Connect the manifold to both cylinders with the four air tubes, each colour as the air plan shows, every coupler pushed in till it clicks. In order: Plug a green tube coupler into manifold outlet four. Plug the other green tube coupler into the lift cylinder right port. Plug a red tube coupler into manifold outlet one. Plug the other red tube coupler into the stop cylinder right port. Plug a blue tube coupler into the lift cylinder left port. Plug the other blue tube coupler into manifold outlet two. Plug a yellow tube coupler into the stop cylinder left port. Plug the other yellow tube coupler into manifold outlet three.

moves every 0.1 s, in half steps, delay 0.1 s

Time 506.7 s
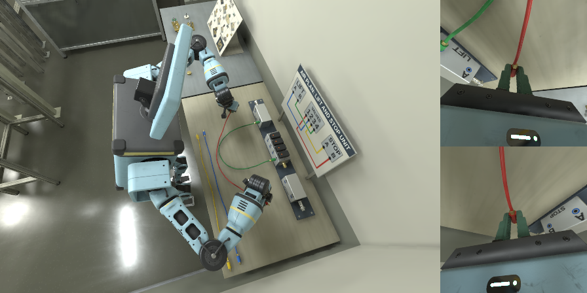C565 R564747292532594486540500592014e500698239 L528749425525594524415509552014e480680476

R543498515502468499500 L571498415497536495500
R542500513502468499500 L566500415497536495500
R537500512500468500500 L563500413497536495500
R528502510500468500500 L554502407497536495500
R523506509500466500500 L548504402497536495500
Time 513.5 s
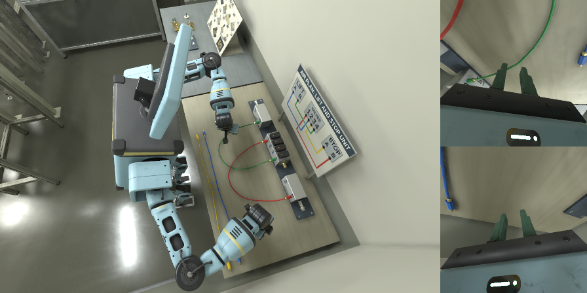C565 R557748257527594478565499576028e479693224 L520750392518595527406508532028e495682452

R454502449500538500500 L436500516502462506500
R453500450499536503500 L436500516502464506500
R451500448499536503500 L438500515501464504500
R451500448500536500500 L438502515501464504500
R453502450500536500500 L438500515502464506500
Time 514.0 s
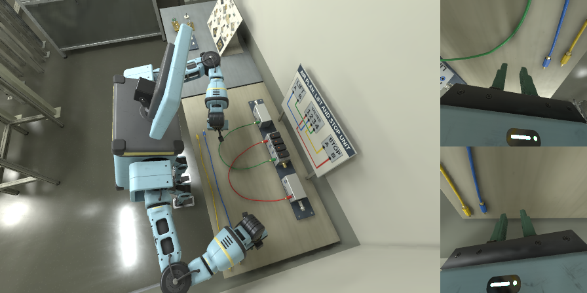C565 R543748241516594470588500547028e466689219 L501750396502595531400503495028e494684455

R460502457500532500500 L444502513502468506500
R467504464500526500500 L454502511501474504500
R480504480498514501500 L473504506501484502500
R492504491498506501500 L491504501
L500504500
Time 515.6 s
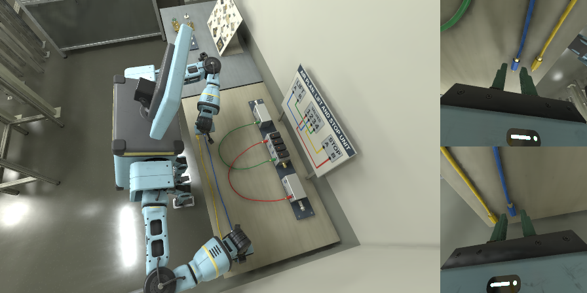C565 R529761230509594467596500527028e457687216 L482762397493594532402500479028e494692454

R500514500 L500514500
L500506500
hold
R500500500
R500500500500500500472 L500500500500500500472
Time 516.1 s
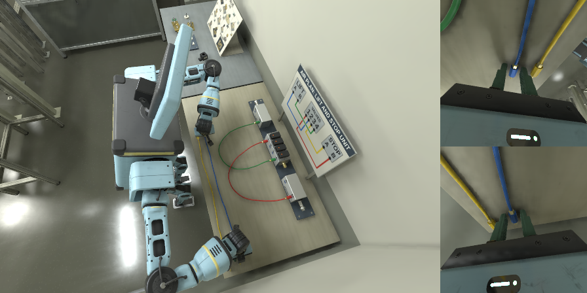C565 R529765230509594467596500527028e458687217 L482766397493594532402500479028e494695454

hold
hold
hold
hold
hold
R508488509500492500500 L509488503500508500500
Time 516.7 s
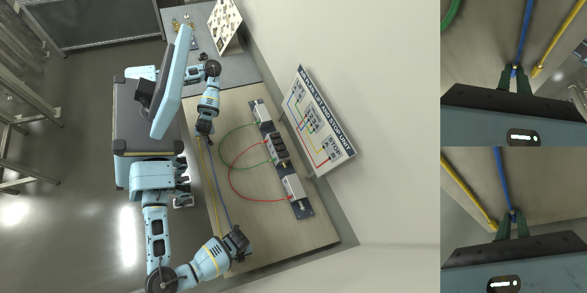C565 R529765230510594467596500527014e458687217 L482766397493594532402500479014e494695454

R519472521502484499500 L522476507500516500500
R530458538502476499500 L536464515499522498500
R540452553502470499500 L548458521499528498500
R549460571503468501500 L557462532500532500500
R555472584503468501500 L562472540500532500500
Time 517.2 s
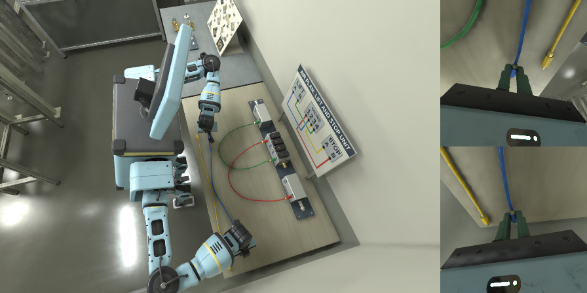C565 R536756240517594470589499546014e463689218 L491758401499595532400500498014e492687459

R557478590502468499500 L567478544501532497500
R556480592502466499500 L569480546499532496500
R555480591502466499500 L566480545499532498500
R556482592502468499500e572512534 L567480544499532498500e474476536
R554482593502468499500 L566480543501532497500
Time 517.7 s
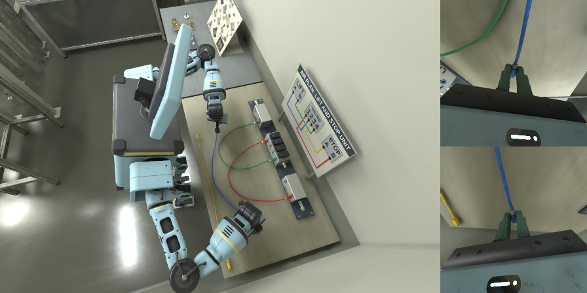C565 R550750264525594478570498571014e482694225 L509752413510595530404501527014e485681471

R551482596502468499500 L564482539501532497500
R537490600502470499500 L555488529499530498500
R528494604502470499500 L550494517499530498500
R522498606502472499500 L545496511499528498500
R518498608502472499500 L543498510501528497500
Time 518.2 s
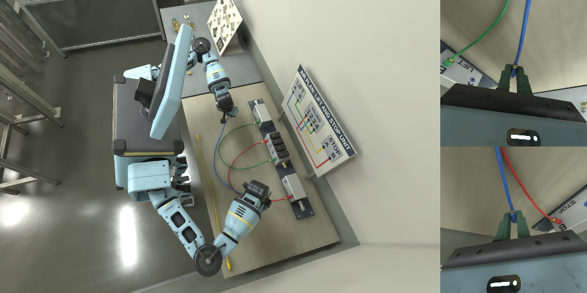C565 R560747289530594486549497587014e496696235 L523749421518595526414502551014e481679475

R517500606502472499500 L542498509501528497500
R517498609502472499500 L542500509499528498500
R517498609502472499500e550504565 L542498509499526498500
R512500609502472499500e547500567 L539498508499526498500
R506502607502472499500 L529500505499528498500
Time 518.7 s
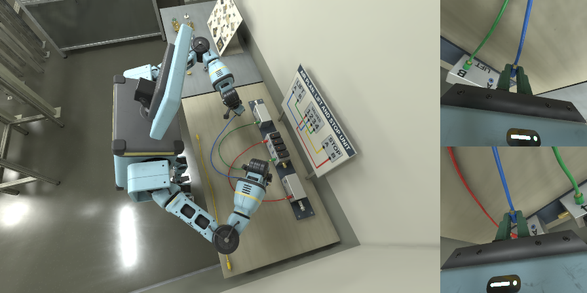C565 R564747318533594496525496597014e511699252 L534749424525595520430504572014e480679477

R497506608502472499500 L523504502500528500500
R491502606502472499500 L519504500499528498500
R489504608502470499500 L516506499499528498500
R489508608502470499500 L516508502499526498500
R492512601502472499500 L517512503499526498500
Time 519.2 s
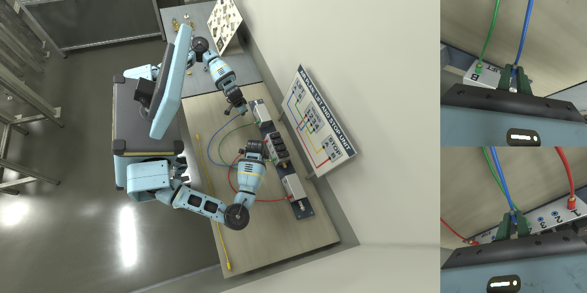C565 R563747348534594506498495600014e521701271 L541750424530595511452505587014e479681478

R498522588503474501500 L521522503499526498500
R507530572503474501500 L525530505499524498500
R513526549502482499500 L525526505500518500500
R518516527502490499500 L523514506502510499500
R512506511 L514504503
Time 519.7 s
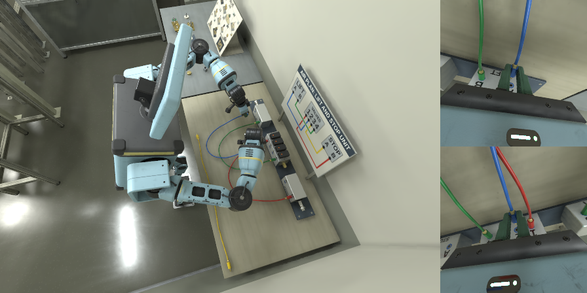C565 R563753369531594514475494597014e524704287 L547756426533594504472506596014e478685479

R507502503 L506502501
L503500501
hold
hold
hold
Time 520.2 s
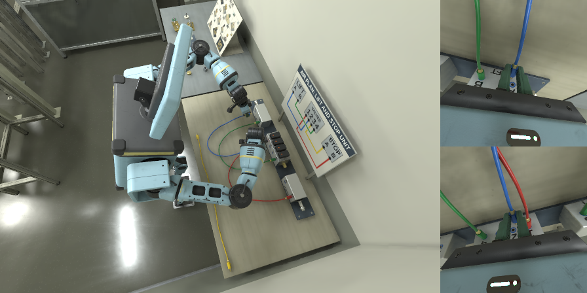C565 R565754371531594515473493596014e524704289 L549756426533594504474505596014e479685478

R507498488 L504496509500502500500
R516496480501498497500 L508494519e494492506
R520498487 L514496517e498490501
R521500498 L518500510e504498495
R518500505 L520498506
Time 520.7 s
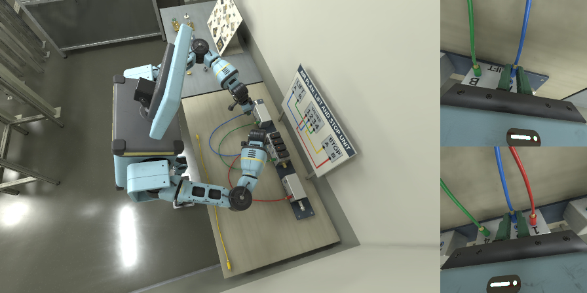C565 R568754368532593516472493596014e524704287 L551756429533594503475505597014e478684479

R518500505 L518500505
R517500503 L515500505
R514498503 L514500503
R508500502
R506500501
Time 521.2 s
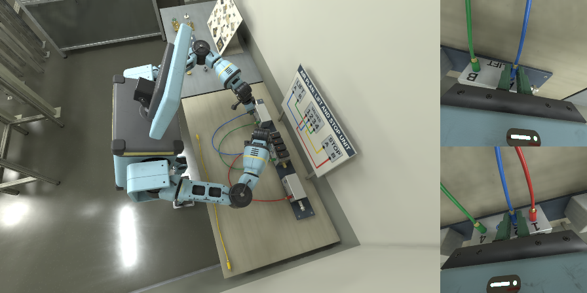C565 R572754370532593516472493596014e525704290 L555756430533594503475506597014e480685477

hold
hold
R511500502 L511498502
R519500504 L518498505
R522500505 L523498506
R523500506 L523498506
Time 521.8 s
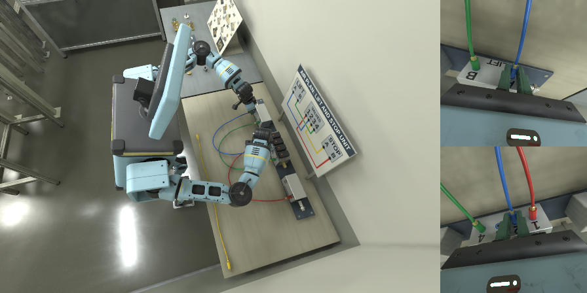C565 R573754370531594516472493596014e525703291 L556756431532595503475505597014e480685477

R523500506 L523500506
hold
R510500501 L508500502
R504500499 L503500501
R500500500 L497500499
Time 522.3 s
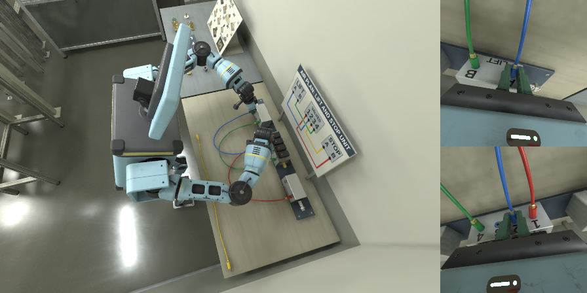C565 R574754370531594516472493596014e525703292 L557756431532595503474505597014e481685476

R497500499 L494500499
R496500498
hold
hold
R497500499 L497498499
R500500500498500501514 L497500499500500500514
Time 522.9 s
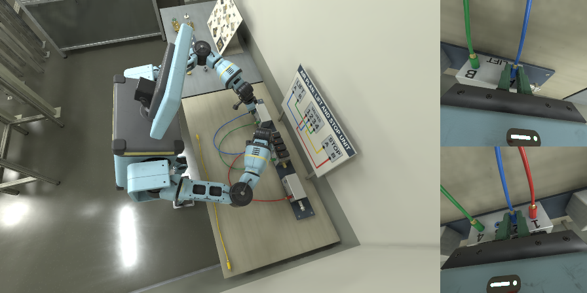C565 R574754370533593516472493596014e525703290 L557756431533594503475506597014e481685477

L499500498
hold
L500500500
R500498500 L498496501
R492482496500502500500 L490482499
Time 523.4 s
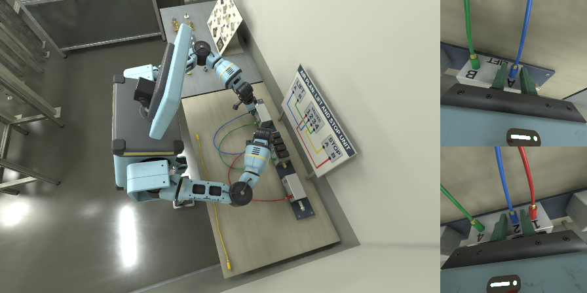C565 R574754370532593516472494596028e525703291 L557755431533594503475506597028e480685477

R483468485500504500500 L481468496500496500500
R474466457500512500500 L466468489500488500500
R467476428500522500500 L455474482501480502500
R466488408498528501500 L449486476501472502500
R466498398499532503500 L447496475501468502500
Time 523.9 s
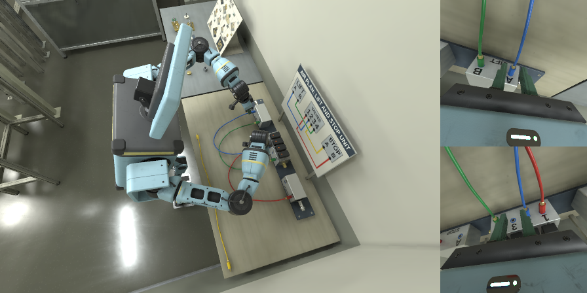C565 R567747356534593510487494599028e523700278 L548749427532594508461505592028e478681478

R466502393499534503500 L446504476501468502500e508488490
R464504394498534501500 L446504476503468501500
R464504394497534502500 L445502474503466501500
R464500394498534501500 L446500473501466502500
R465502396499534503500 L447502475501468502500
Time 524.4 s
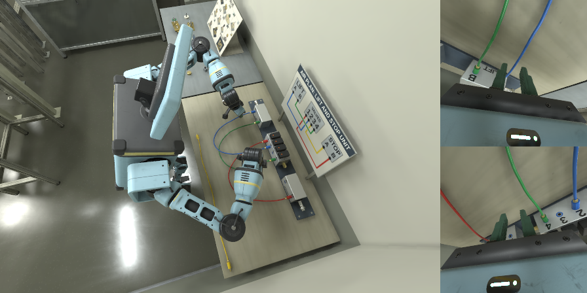C565 R558747328535594499518494598028e514701255 L533749420528594520435503576028e481679475

R464504394498534504500 L445502474501468502500
R464504394497534502500 L445502474501466502500
R464502394498534501500 L445502474501466502500
R464502394498534501500 L445502474503466501500
R464500394498534501500e433478441 L445502474503466501500
